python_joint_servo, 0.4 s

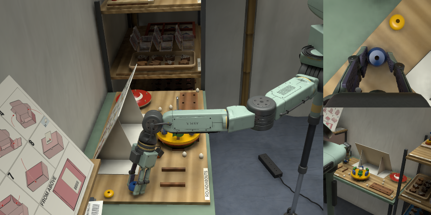R joints -40 90 90 49 107 72 137, 969 237 41, 34 22 -91, 53 -85 -1, 42. Torso joints 608. Base. Camera 935 1151 916, -7 -85 -53, -99 12 -6
arm.servo_j([-0.701, 1.565, 1.564, 0.859, 1.867, 1.263, 2.387])
arm.gripper.move(0.042)
torso.move(0.608)
base.move(0.000, 0.000, 0.000)

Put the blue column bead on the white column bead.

arm.servo_j([-0.717, 1.600, 1.550, 0.898, 1.847, 1.297, 2.390])
arm.gripper.move(0.036)
